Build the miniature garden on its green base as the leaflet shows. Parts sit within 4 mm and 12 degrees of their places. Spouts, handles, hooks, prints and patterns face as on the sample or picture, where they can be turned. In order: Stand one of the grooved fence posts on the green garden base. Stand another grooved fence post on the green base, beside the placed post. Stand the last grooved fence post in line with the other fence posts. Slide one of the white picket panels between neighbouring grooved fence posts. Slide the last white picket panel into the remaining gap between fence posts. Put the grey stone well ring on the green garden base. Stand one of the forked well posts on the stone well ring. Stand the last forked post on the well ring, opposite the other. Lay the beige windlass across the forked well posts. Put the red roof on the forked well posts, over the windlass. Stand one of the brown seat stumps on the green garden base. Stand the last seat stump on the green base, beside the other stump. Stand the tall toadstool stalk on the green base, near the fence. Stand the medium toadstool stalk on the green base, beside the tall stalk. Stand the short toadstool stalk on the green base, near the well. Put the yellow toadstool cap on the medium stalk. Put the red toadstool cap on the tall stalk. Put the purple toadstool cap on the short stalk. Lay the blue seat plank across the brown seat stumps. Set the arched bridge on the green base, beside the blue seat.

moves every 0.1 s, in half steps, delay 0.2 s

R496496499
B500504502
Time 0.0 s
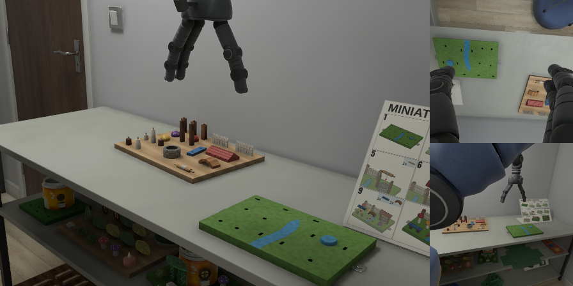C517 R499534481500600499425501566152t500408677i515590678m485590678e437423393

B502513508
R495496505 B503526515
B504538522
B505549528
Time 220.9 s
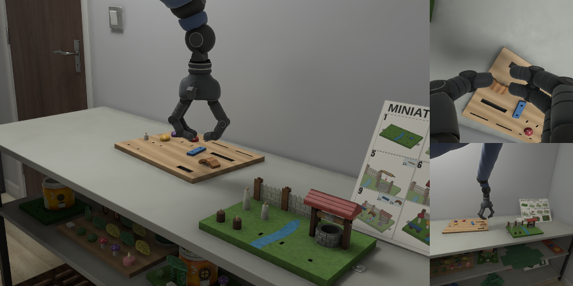C517 R491586548501600499406501533023t500476659i515521660m485522660e433441474

R439498592502512501500
R441496593502510501500e534526542
R440496595502510501500e534522554
R438498594500512500500e532518557
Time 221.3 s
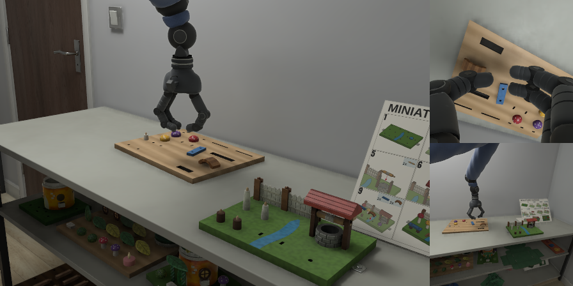C517 R478586569501600499409501541023t500476659i515521660m485522660e439446481

R438498594502512501500e530514565
R438498594502512501500
R439498592502512501500
R441502593502512501500
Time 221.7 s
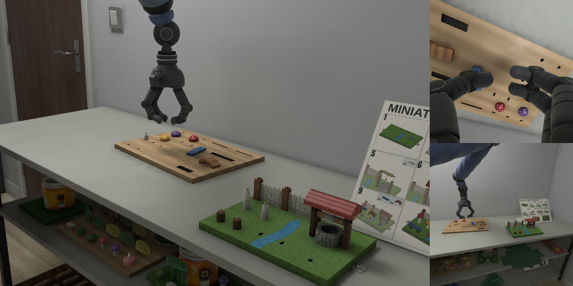C517 R465586590501600498413502549023t500476659i515522660m485522660e445447497

R441510593502510501500
R443518590502510501500
R451528576502510501500
R461534558502508501500
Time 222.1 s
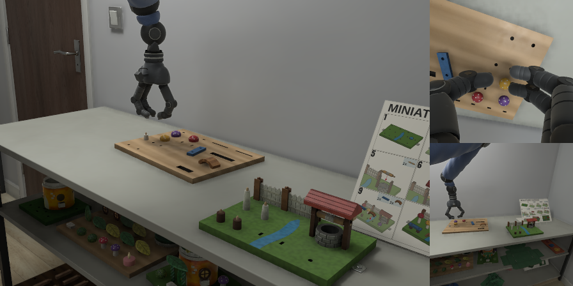C517 R453589610501600498417502556023t500476659i515522660m485522660e448445518

R475536536
R487534520503502499500
R493526508
R496516503
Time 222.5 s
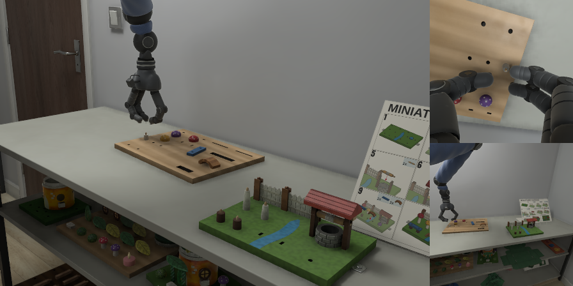C517 R447597619501600498420502560023t500476659i515521660m485522660e449447532

R498506499
hold
hold
hold
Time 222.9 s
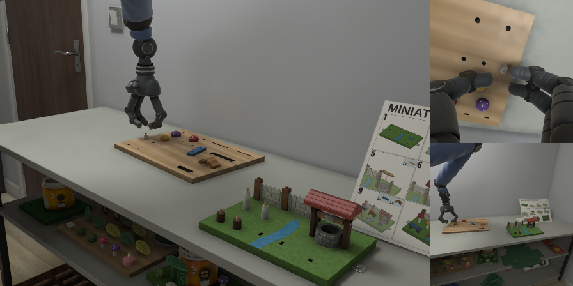C517 R447600620501600499420502560023t500476659i515521660m485522660e450448533

R497506501
R496518500
R497528498
R498532499
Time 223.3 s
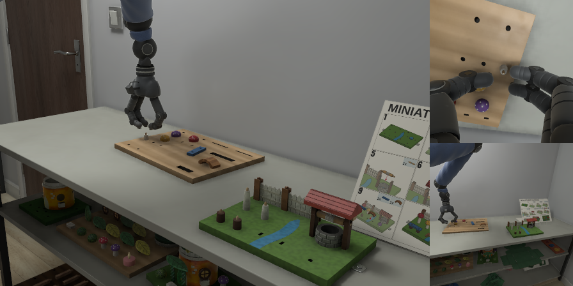C517 R447602620501600499420502560023t500476659i515521660m485522660e451449534

R498528499
R497520498502500501500
R497512501
R498508499
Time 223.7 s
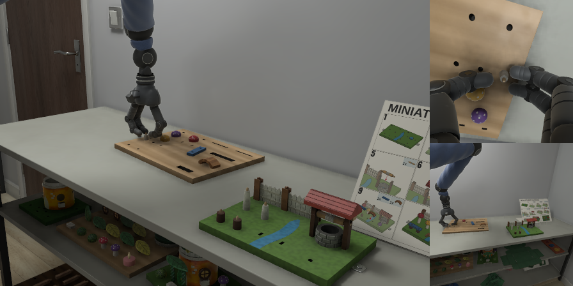C517 R447609620501600499420501560023t500476659i515521660m485522660e452453536

hold
hold
Rt500505500i500496500m500496500
Rm500495500
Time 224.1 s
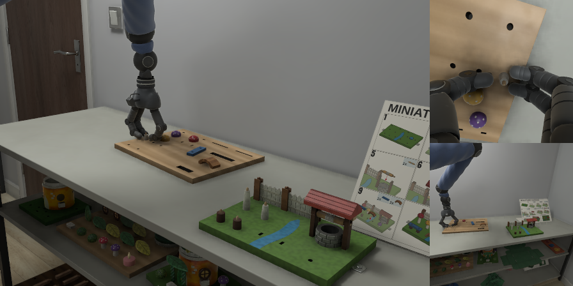C517 R447610620501600499420501560023t500476659i515521660m485522660e453454536

Rt500505500i500495500m500495500
Rt500504500i500495500m500495500
Rt500503500i500495500m500495500
Rt500503500i500495500m500495500
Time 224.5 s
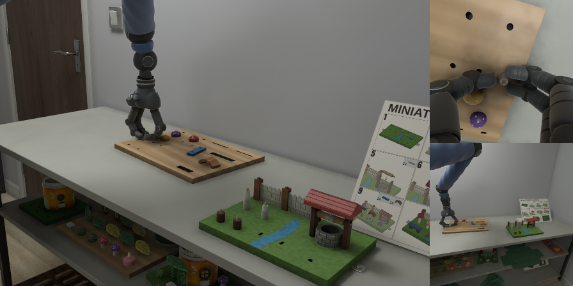C517 R447610620501600499420501560013t500482659i515517660m485517660e453454536

Rt500504500i500495501m500495500
Rt500504500i500495501m500495500
Rt500504500i500495500m500495500
Rt500500499i500499499m500498499
